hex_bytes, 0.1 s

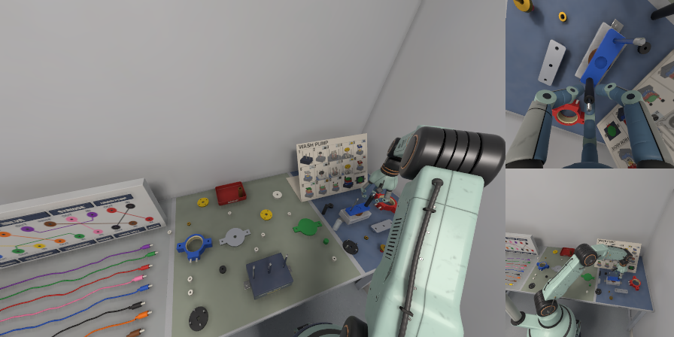R 529 579 494, 0 100 -1, -31 1 95, 20, tips 0 -19 147, 16 9 147, -14 8 147. Base. Camera 700, 0 64 77, 100 0 0

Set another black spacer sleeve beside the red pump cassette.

804802806800800800ED38008367FE7DB7F480181F7EE802800800800
